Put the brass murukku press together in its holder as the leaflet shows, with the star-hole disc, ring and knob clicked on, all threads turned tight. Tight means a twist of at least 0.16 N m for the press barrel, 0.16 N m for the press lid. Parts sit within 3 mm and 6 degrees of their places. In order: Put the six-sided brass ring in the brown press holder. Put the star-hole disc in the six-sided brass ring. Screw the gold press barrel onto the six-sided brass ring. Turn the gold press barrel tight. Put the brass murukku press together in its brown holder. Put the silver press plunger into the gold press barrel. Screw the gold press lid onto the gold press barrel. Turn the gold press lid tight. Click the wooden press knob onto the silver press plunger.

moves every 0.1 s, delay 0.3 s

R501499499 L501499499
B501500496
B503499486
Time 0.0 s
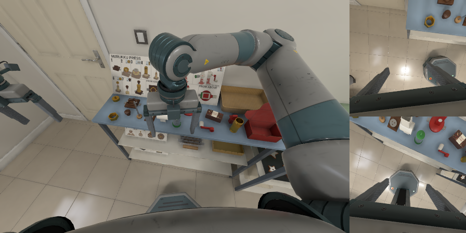C550 R498595308500600500600500509128e573540346 L356605329500600500600500509128e335550247 E495550

B505498471
B507498458
B510497446
B512496437
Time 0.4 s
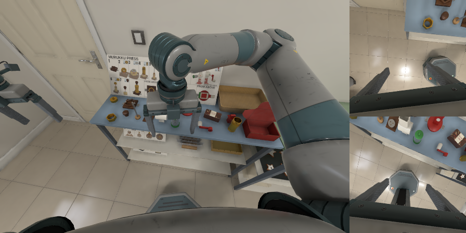C550 R499595309500600500600500509128e572540348 L356606329501600500600499509128e335550246 E495550

B513496430
B513496426
B513495425
B513495428
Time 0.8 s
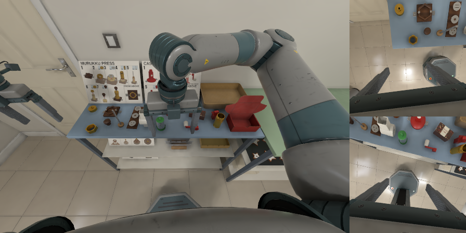C550 R499595309500600500600500509128e570540348 L356606329500600500600500509128e334550243 E495550

B512496433
B510497441
B508497452
B506498466
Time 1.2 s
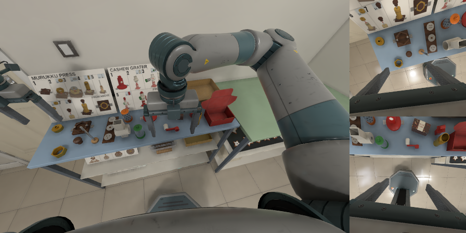C550 R498595308500600500600500509128e570540347 L356605329500600500600500509128e334550242 E495550

B504499480
hold
hold
hold
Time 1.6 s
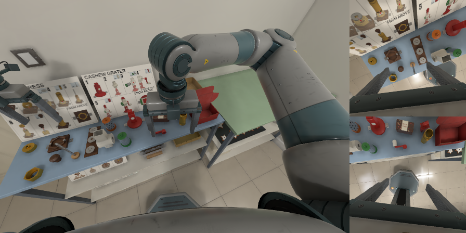C550 R498595308500600500600500509128e571540346 L356605329500600500600500509128e334550245 E495550

hold
hold
E501500
E514500
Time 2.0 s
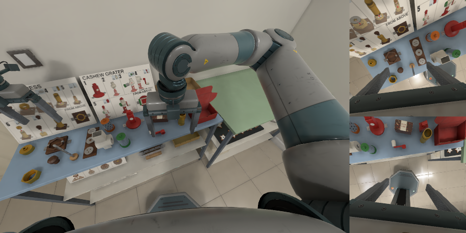C550 R498595308500600500600500509128e573540347 L356605329500600500600500509128e335550248 E495550

E542500
E575500
E601500
E608500
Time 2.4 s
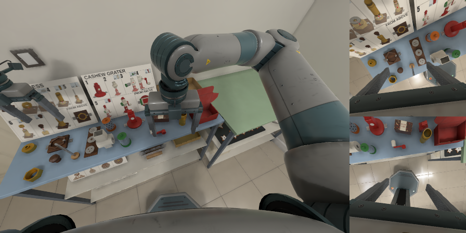C550 R501595308500600500600500506128e576540344 L359605333500600500600500507128e335550252 E496550

E594500
E562500
hold
hold
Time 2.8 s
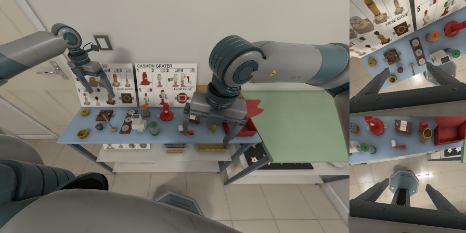C550 R531595302500600500594500467128e614540305 L410605380500600500594500467128e356550315 E519550

hold
hold
hold
hold
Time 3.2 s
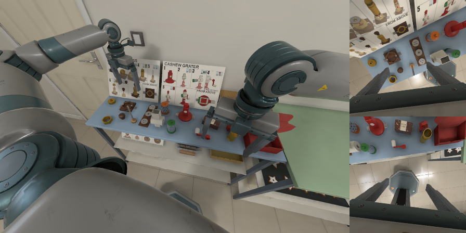C550 R541595296500600500588500452128e625540286 L434605393500600500588500452128e371550337 E529550

R511499494 L491505495500496500460
R525499490 L479513491500491500460
R546499482 L462525484500480500460
R562499476 L449534479500470500481
R575499471e560512424 L439543475500459500500
R581499469e559515412 L434549473500451500500
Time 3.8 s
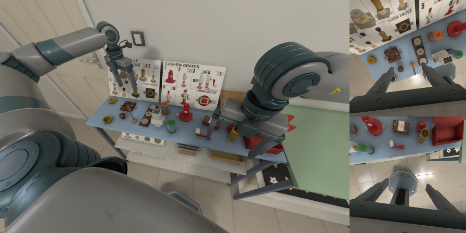C550 R547595294500600500588500452128e628540283 L430609391500600500591500458088e370551334 E529550

R585500468e553516402 L433553473501446501500
R585500468e543515398 L434555474501446501500
R586500468e533513395 L441557477501451501500
R585499469 L449557480500458500500
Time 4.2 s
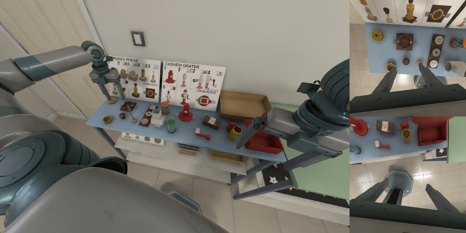C550 R572595286499600500588501452128e648545259 L409624383500600500600500508076e358555319 E529550

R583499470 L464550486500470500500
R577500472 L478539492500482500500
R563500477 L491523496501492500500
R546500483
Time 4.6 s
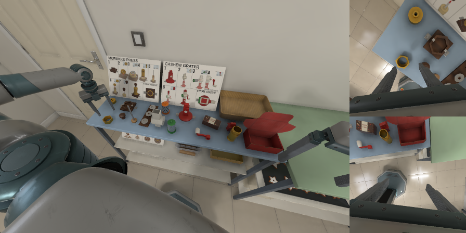C550 R602595275499600500588501452128e661550222 L389645376500600500579500562076e350555305 E529550

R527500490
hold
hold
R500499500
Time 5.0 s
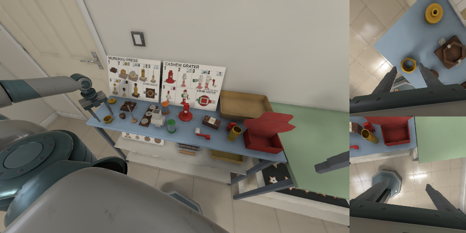C550 R623595268499600500588501452128e662553197 L385653375500600500571500570076e350555304 E529550

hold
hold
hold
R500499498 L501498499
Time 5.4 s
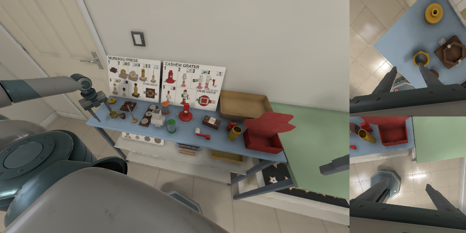C550 R625595267500600500588500452128e661553195 L385653375500600500571500570076e350555303 E529550

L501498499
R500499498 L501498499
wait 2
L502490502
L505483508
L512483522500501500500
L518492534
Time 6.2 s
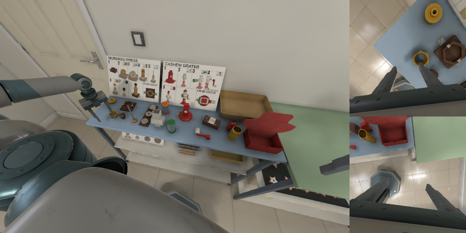C550 R624595267500600500588500452128e661553195 L385653375500600500572500570076e350555303 E529550

L517506532
L511515522500501501500
L504514508
R500499497
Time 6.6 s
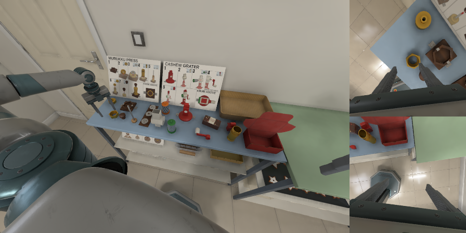C550 R624595267500600500588500452128e661553195 L389648383500600500572500569076e352555309 E529550

hold
hold
L500499500
L500500500
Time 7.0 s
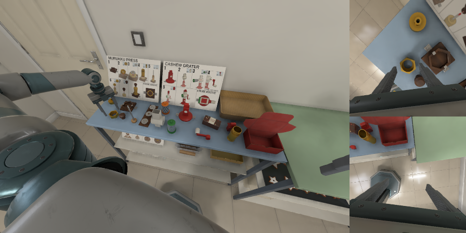C550 R624595267500600500588500452128e661553195 L391653387500600500573501569076e355556315 E529550

L500506500
L501512500
L500516499501499500500
L500514499
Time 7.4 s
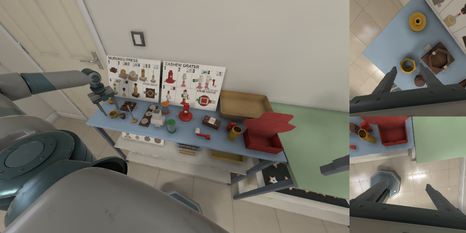C550 R625595267500600500588500452128e661553195 L391653387500600500573500569076e355556315 E529550

L499509499
L500503499500500499500
hold
hold
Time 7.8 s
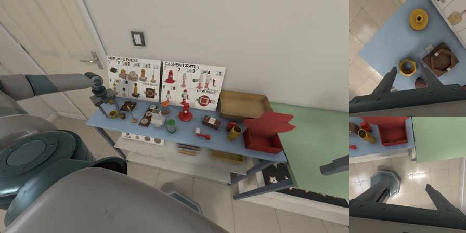C550 R625595267500600500588500452128e661553195 L391658387499600500572500569076e356557317 E529550

hold
L500499499500500500460
L500499499500500500460
L500499499500500500460
L500499499500500500490
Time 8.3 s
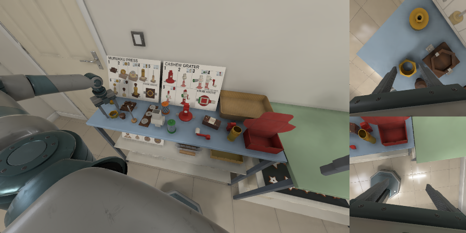C550 R625595267500600500588500452128e661553195 L391659387500600500572500569076e356557317 E529550

L500499499500500500490
L500498499500500500490
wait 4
L501488499
L501475500
L504456503501499500500
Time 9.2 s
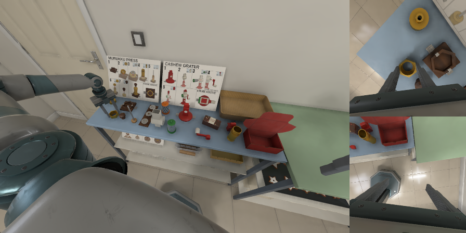C550 R625595267500600500588500452128e661553195 L391659387500600500572500569055e356557317 E529550

L510444509500497500500
L526452525500496500500
L542472541499496500500
L550498549499497501500e539504558
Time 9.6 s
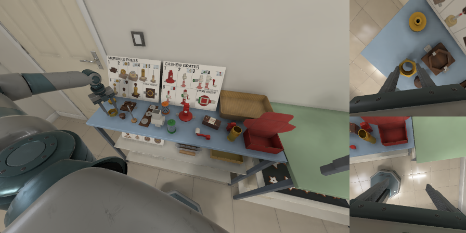C550 R625595267500600500588500452128e661553195 L391652387500600500572499569055e355556315 E529550

L546516547500497501500e541504555
L531525532e531504538
L516526516e519505522
L505518504
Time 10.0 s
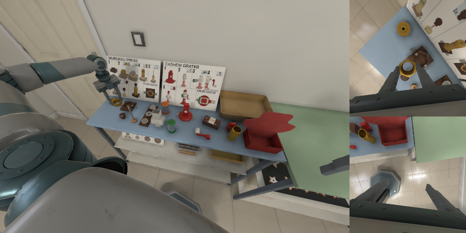C550 R625595267500600500588500452128e661553195 L403641400501600499569500573055e363557327 E529550

hold
hold
hold
hold
